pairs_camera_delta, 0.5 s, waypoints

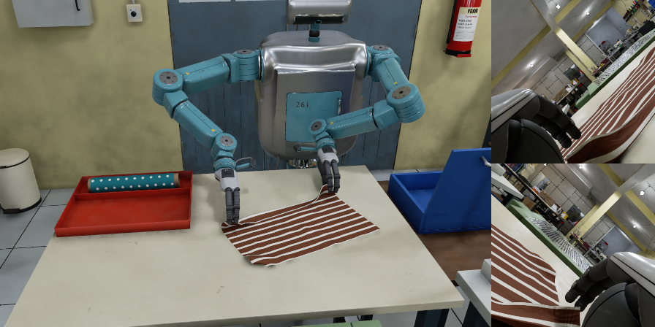R -34 148 1137, 5 100 0, 7 0 -100, 45, tips 15 17 124, 21 77 125, 4 77 125. L 254 77 1266, 5 99 -11, -7 12 99, 45, tips 15 -16 124, 21 -77 125, 4 -77 125. Base. Camera 685, -2 -89 -46

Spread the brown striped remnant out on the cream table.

R: position x=-6 y=-6 z=+10 rotation rx=+2.3 ry=-0.1 rz=-0.1 grip=-1 thumb thumb_x=+0 thumb_y=+0 thumb_z=+0 index index_x=-1 index_y=+0 index_z=+0 middle middle_x=+0 middle_y=+0 middle_z=+0 | L: position x=-6 y=-7 z=+10 rotation rx=+2.8 ry=+0.0 rz=-0.1 grip=-1 thumb thumb_x=+0 thumb_y=+0 thumb_z=+0 index index_x=+0 index_y=+0 index_z=+0 middle middle_x=+0 middle_y=-1 middle_z=+0 | base forward=+0 left=+0 turn_left=+0.0
